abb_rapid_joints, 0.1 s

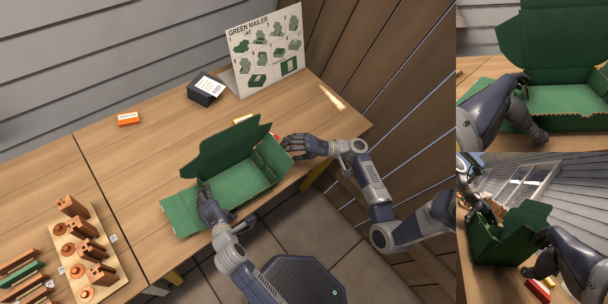R joints -10 4 43 87 85 -78 -90, 490 -183 101, 55 55 -63, 44 45 78, 57, tips 15 11 125, 21 83 125, 4 83 126, -13 83 122, -28 85 109. L joints 32 2 -30 94 37 -44 1, 528 105 46, 25 -58 -78, -97 -12 -23, 96, tips 15 20 118, 24 -117 117, 3 -117 119, -12 -110 120, -28 -108 100. Torso joints 622. Base. Camera 330 335 896, 33 -39 -86, -67 -74 7
T_ROB_R: MoveAbsJ [-10.2,4.1,42.7,87.3,85.1,-77.6,-89.5], vmax, fine, tool0;
T_ROB_R: g_MoveTo 56.9;
T_ROB_R: Set_thumb [15.0,10.8,124.7];
T_ROB_R: Set_index [21.3,82.5,124.7];
T_ROB_R: Set_middle [4.1,82.8,125.6];
T_ROB_R: Set_ring [-12.9,83.2,121.7];
T_ROB_R: Set_little [-27.9,85.5,109.1];
T_ROB_L: MoveAbsJ [31.7,2.3,-30.3,94.1,36.9,-43.9,0.5], vmax, fine, tool0;
T_ROB_L: g_MoveTo 96.0;
T_ROB_L: Set_thumb [15.2,20.1,118.4];
T_ROB_L: Set_index [24.3,-117.4,117.4];
T_ROB_L: Set_middle [2.5,-117.5,118.9];
T_ROB_L: Set_ring [-12.5,-110.1,119.7];
T_ROB_L: Set_little [-27.7,-107.6,99.5];
Set_torso [621.6];
Set_base [0.0,0.0,0.0];

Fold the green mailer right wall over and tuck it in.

T_ROB_R: MoveAbsJ [-10.5,5.0,42.2,86.5,84.5,-77.7,-89.6], vmax, fine, tool0;
T_ROB_R: g_MoveTo 57.5;
T_ROB_R: Set_thumb [15.1,10.8,124.7];
T_ROB_R: Set_index [21.4,83.1,124.5];
T_ROB_R: Set_middle [4.2,83.0,125.6];
T_ROB_R: Set_ring [-12.9,83.4,121.7];
T_ROB_R: Set_little [-27.7,85.5,108.7];
T_ROB_L: MoveAbsJ [31.5,2.9,-30.4,93.2,36.7,-44.5,1.4], vmax, fine, tool0;
T_ROB_L: Set_thumb [15.0,20.0,118.4];
T_ROB_L: Set_index [21.2,-113.9,118.7];
T_ROB_L: Set_middle [4.0,-115.2,119.4];
T_ROB_L: Set_ring [-12.6,-110.8,119.9];
T_ROB_L: Set_little [-27.8,-107.6,99.5];
